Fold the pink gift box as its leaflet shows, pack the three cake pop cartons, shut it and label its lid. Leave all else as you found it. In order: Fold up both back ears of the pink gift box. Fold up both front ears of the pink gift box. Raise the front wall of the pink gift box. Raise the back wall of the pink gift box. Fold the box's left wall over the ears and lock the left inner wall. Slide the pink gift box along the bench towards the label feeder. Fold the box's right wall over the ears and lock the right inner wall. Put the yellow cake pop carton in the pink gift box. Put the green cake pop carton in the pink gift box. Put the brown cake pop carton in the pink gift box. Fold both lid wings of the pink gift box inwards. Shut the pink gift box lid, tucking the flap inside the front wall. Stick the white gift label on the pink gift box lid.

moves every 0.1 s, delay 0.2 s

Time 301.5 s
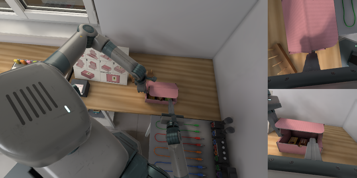C564 R561729345512538592599500487000e557706199 L522744368522598498488500401000e438648408

R486461508479476487500e557471556
R485469512481471485500e554468561
R486478514482470485500
R488484514482469485500
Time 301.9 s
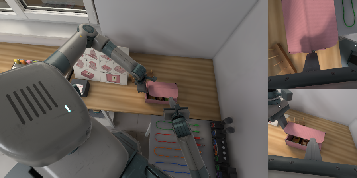C564 R557715344502561579599490505000e578696210 L522744368522598497488500401000e438648408

R489489514482469485500
R489492514482469484500
R488496513482470484500
R488498513482470485540
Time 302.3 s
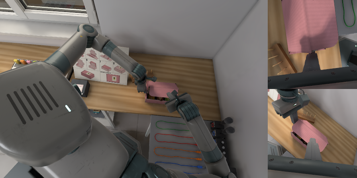C564 R554710349488578562588479543000e593685231 L522744368522598497488500401000e438648408

R488500512482470485540
R489502511482470485540
R489504511482470484530
R489505511482471484500
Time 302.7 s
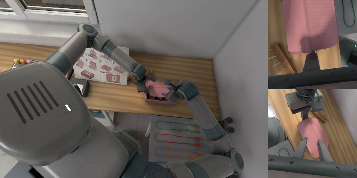C564 R550710354485591539563478575052e599676255 L522744368522598497488500401000e438648408

R489506511482471484500
R490506511483471484500e485469563
R493513511486477488500e487475548
R497524511492486493500e489489528
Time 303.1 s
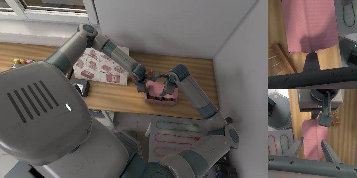C564 R546712358493599514529489595070e596669277 L522744368522598497488500401000e438648408

R499530509498495497500
R500529507503499499496
R501523507506500499500
R501520506508500499493
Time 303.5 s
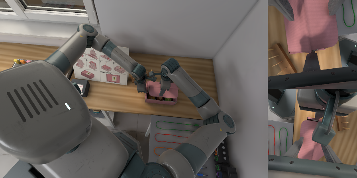C564 R545720362500600503512497599070e592663290 L522744368522598497488500401000e438648408

R501516507509500499500
R500513507511500499494
R500509507512500499500
R500506506512500499490
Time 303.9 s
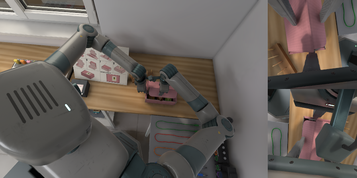C564 R545727364502599512512488599055e592668287 L522744368522598497488500401000e438648408

R500505504512500499500
R500506501511500499500
R500505500508500500500
hold
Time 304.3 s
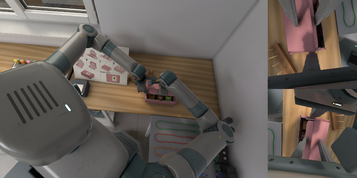C564 R546729365503597525512474596045e593671281 L522744368522598497488500401000e438648408

R500502501502500500500
R500501501
hold
hold
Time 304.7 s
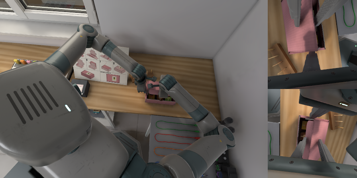C564 R546730365504595530512470595045e594673277 L522744368522598497488500401000e438648408

R500507497504500500500
R500514494506500499503
R500519492506500499500
R499519493
R499516494501500500500
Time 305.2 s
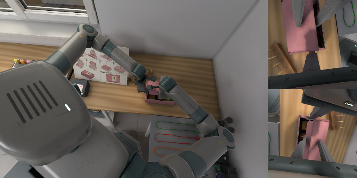C564 R546732364504594533512467594048e594674274 L522744368522598497488500401000e438648408

R499514492498500500521
R498509485492500501500
R498505478487500501500
R498506478483500502500
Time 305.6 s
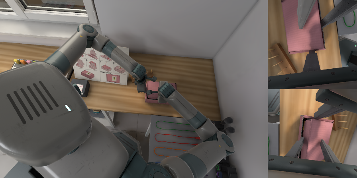C564 R545738362504593535511464593070e593677270 L522744368522598497488500401000e438648408

R498509483481500502500
R498511489481500502500
R498511493483500501500
R499509495487500501500
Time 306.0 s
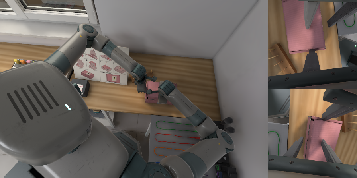C564 R545740355502598519512481597070e593676274 L522744368522598497488500401000e438648408

R499506497491500501500
hold
hold
hold
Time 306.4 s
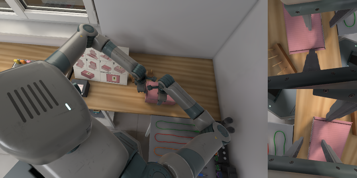C564 R544744354500600503512497599070e590675280 L522744368522598497488500401000e438648408

hold
R499479497500500500500 L498485501500499502500
R498460493503499501500 L500463504500496502526e502475506
R495454480510497505500 L505448511499487502500e505466507
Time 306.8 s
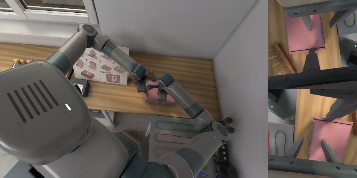C564 R544744353500600501512499599070e590675281 L522744368522598497488500401000e438648408

R488464465517494508500 L508447517498478503500
R473479459522492511500 L510459521498472504500
R458488465525492513464 L512470524498469504500
R443495480525491514500 L513479526497468504500
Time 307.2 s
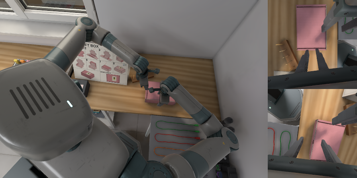C564 R542731346494599514509487599070e596672273 L524729372519598499505498400026e439639410

R435498494526491514500 L514484527497468504500
R430499504526491514500 L516487524497468504500
R429499507526491514500 L519488520497468504500
R429498507527491514500 L522490515498468504500e528496492
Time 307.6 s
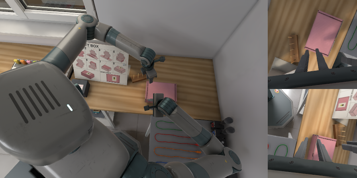C564 R523729341478588541503458591034e597679254 L529721381514599502542496409026e442635410

R429498506527491513500 L525491511498468504500e532495490
R430497505527491513500 L526493508498468504500
R430497505526491513500 L527494505498467503500
R429500505519494510500 L527495503498468503500
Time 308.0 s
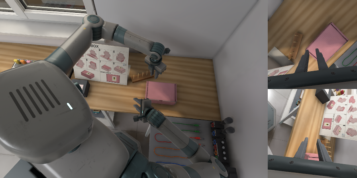C564 R499729344461567563502432574034e587693244 L537718386507600503573497432026e450634407

R428503503512496506500 L528496501498468503500
R427504503506498503500 L527497500498468504500
R427504503504499502500 L526497499498469504500
R427504502 L518497499498478502500
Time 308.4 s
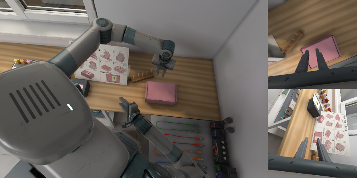C564 R476729346450548572505419558034e572706239 L547717387502600502593499464026e462634402

R427505502502499501500
R428504502502499501500 L502499499
R428504502503499501500
R428504502
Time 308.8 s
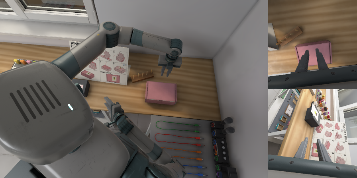C564 R451731348448545573506417555034e549718243 L553716386498600500599502488026e470635397

R429505502503499501500
R428504501503499501500
R429504501503499501500 L499499499
R428504501502499501500
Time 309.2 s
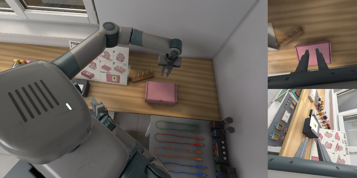C564 R427732350447542574506415553034e527724246 L553716387499600500599501488026e470636397

R432504501502499501500
R452502501
R475501500501500501500
hold
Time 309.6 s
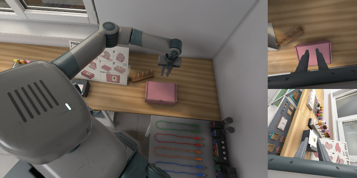C564 R403734352446539574506414550034e504725247 L552716387499600500599501488026e470636397

hold
hold
hold
hold
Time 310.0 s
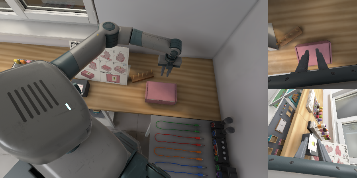C564 R399734352446539575507414550034e499725247 L553716387499600500599501488026e470636397

hold
R501500498 L500498498
hold
hold
hold
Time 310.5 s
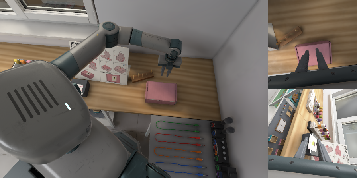C564 R399734352446539575507414550034e499725247 L552716387499600500599501488026e470636397

hold
R498506503509499499500
R497513506519498498500
R496518507526498498500
R495518506527497498500
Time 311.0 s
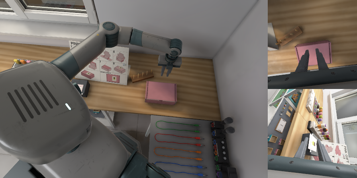C564 R399735352446537575507412548034e499725247 L553716386499600500599501488026e470635397

R493515511520498498500
R492510518512498498500
R493505521
R495501519501500500490
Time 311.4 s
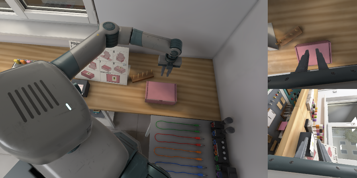C564 R398741355444516582503402521034e492725238 L553716386499600500599501488026e470635397

R498500512
hold
hold
R500499499500500500476
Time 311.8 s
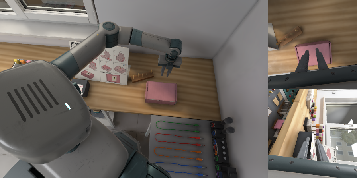C564 R396742362444513582502402517024e488724242 L553716387499600500599501488026e470636397

hold
hold
hold
R500501499500500500500
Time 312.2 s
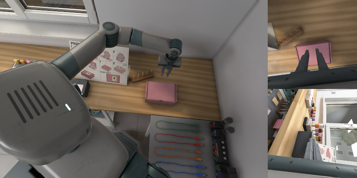C564 R396741363444513582502401517000e488724242 L553716386499600500599501488026e470635397

R500496498502500500500
R500491497503500499500
R500490497
hold
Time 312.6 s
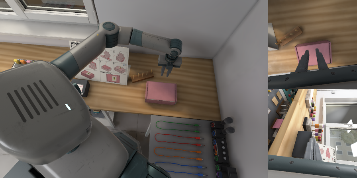C564 R396741363444512582502401516000e487724242 L553716386499600500599501488026e470636397

hold
hold
hold
R507480500
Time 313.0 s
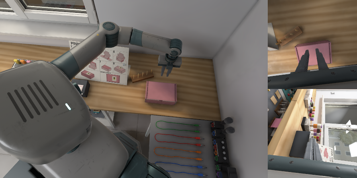C564 R396739362444511582501401514000e487724241 L553716386499600500599501488026e470635397

R517463499
R535463499
R551478498
R563491499499500501500
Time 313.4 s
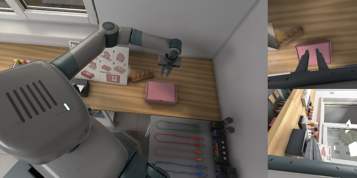C564 R400732362444511582501401514000e493724244 L552716386499600500599501488026e470635397

R567497500
R568499500
R568500500500500500500
R568500500499500500500
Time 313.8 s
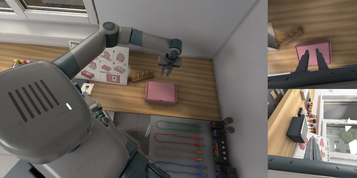C564 R421729362444512582502401515000e515725247 L553716386499600500599501488026e470635397

R568500501
R568500501499501500500
R568500501
R568500500
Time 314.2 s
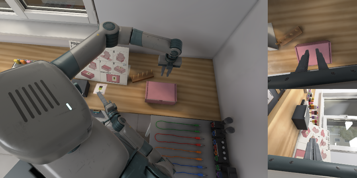C564 R444729361444513582502401517000e538722245 L553716386499600500599501488026e470635397

R568500500499500500500
R568500500
R568500501
R568501501499501500500
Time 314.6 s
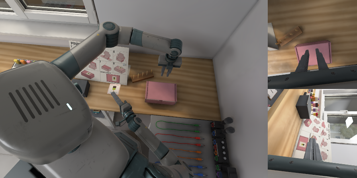C564 R468729361445514582502402518000e557715241 L553716386499600500599501488026e470635397

R568501501
R567500501
R567500501499500500500 L499500498
R567500501499500500500 L501506494
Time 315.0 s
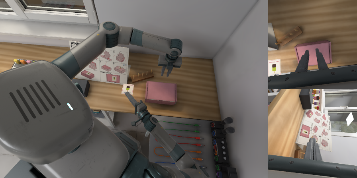C564 R491730360445515582502402519000e573705236 L553716386499600500599501488026e470635397

R568500501 L504512488
R568500500499501500500 L505517484e512508491
R568500500 L506518482e512509490
R567500500 L506518482
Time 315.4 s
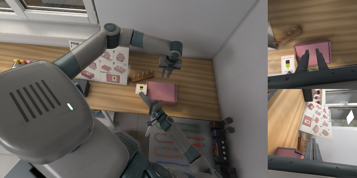C564 R515730360445516582502402520000e585695231 L554719384499600500599501488026e471637396

R567500501499500500500 L505517483
R567500501 L503512489
R564500501499500500500
R545500500 L499501498
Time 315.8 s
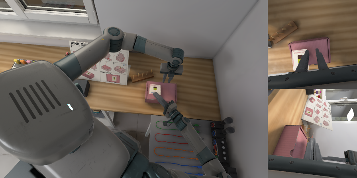C564 R539730359445516582503402521000e592686228 L556725378499600500599501488026e474640393

R522499500
R506499500
hold
hold
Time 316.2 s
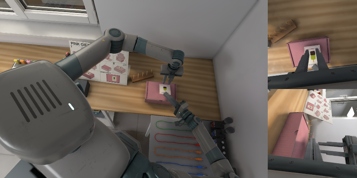C564 R553731359445517582503402522000e596681228 L556726377499600500599501488026e475641392

hold
hold
R498499500
R497498500
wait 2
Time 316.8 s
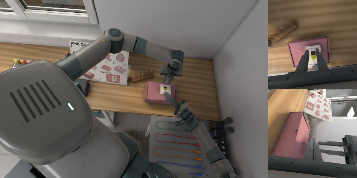C564 R553731359445517582503402522000e596680228 L556726377499600500599501488026e475641392

R498499500
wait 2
R499511499497500500500 L498507500
R499522498495499500500 L498516501
R499526498 L497523501500500499500
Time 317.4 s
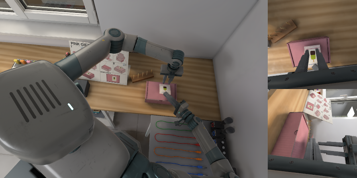C564 R553730359445517582503402522000e596681228 L556726377499600500599501488026e475641392

R499522499e496507510 L498526502
R498513499 L498531502
R498506500 L498535500
L498530500
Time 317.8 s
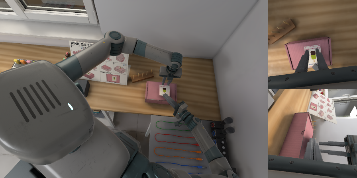C564 R553738359445520581503403526000e596682231 L556733378499600500599501488026e475645391

L498520499
L499510500
R499499499500500500514
R499497499
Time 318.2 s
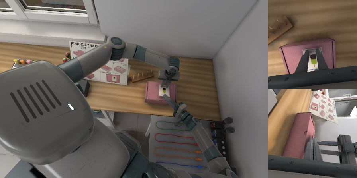C564 R553740359445520581503403526000e595683231 L556743378499600500599501488025e475652388

R499496499
R499496499
R499497497
R498496488 L498504499500500500500
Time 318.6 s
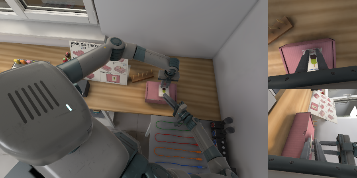C564 R553739359445520581503403526014e595683231 L556743378500600500599500488025e475652388

R497494475
R496489459
R495483449499500500500
R495473451495500501500
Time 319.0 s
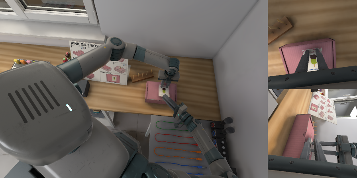C564 R552738355445520581503404526014e596681228 L556743378500600500599500488025e475652388

R495462461491500501540 L499502499
R496453471487499502540 L498493496e502493501
R497453478485499502540 L498483492
R498465485489500501517 L497482480
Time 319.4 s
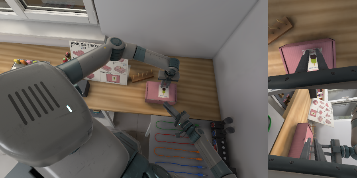C564 R551730340445524580504405531023e600671213 L556743378500600501599500488025e475652388

L495489471
L495502473
L497511484
L499514495
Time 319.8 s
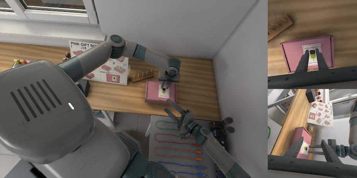C564 R550718334445534576505410543070e607654211 L555739373500600500599500488026e475649389

L499513499
L499508500
L498502499
L498492497
